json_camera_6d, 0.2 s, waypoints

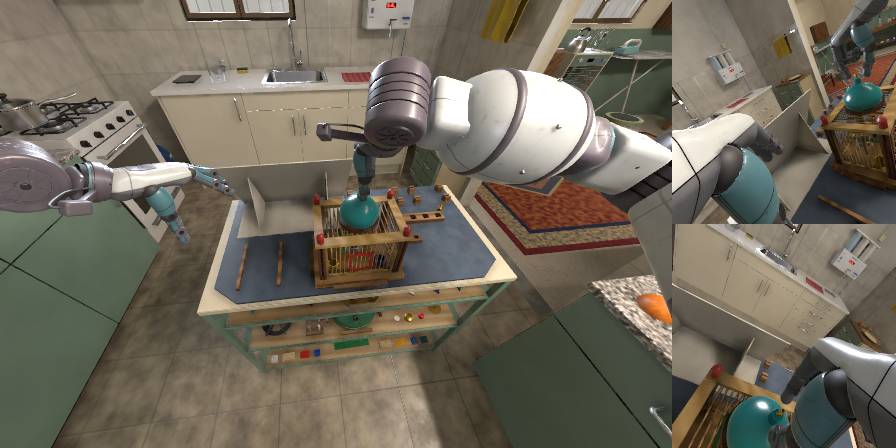R 65 -90 540, 0 68 73, 6 -73 68, 17, tips 22 32 153, 23 85 155, 8 55 92. L -297 -27 513, 25 56 79, -46 78 -41, 119, tips 21 14 152, 30 -129 154, 5 -130 155. Base. Head -14 46. Camera 627, 0 -70 -72
{"right": {"position": [0.065, -0.090, 0.540], "rotation": [-0.998, -0.043, 0.036, 0.056, -0.730, 0.681], "gripper": 0.017, "thumb": [0.022, 0.032, 0.153], "index": [0.023, 0.085, 0.155], "middle": [0.008, 0.055, 0.092]}, "left": {"position": [-0.297, -0.027, 0.513], "rotation": [0.848, 0.260, -0.461, -0.464, 0.785, -0.411], "gripper": 0.119, "thumb": [0.021, 0.014, 0.152], "index": [0.030, -0.129, 0.154], "middle": [0.005, -0.130, 0.155]}, "base": [0.000, 0.000, 0.000], "head": [-0.238, 0.798]}

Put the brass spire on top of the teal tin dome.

{"right": {"position": [0.069, -0.112, 0.521], "rotation": [-0.998, -0.042, 0.036, 0.056, -0.730, 0.681], "gripper": 0.017, "thumb": [0.022, 0.032, 0.153], "index": [0.023, 0.085, 0.155], "middle": [0.008, 0.055, 0.093]}, "left": {"position": [-0.297, -0.026, 0.512], "rotation": [0.848, 0.260, -0.461, -0.464, 0.785, -0.411], "gripper": 0.119, "thumb": [0.021, 0.013, 0.152], "index": [0.030, -0.129, 0.154], "middle": [0.005, -0.130, 0.155]}, "base": [0.000, 0.000, 0.000], "head": [-0.238, 0.798]}
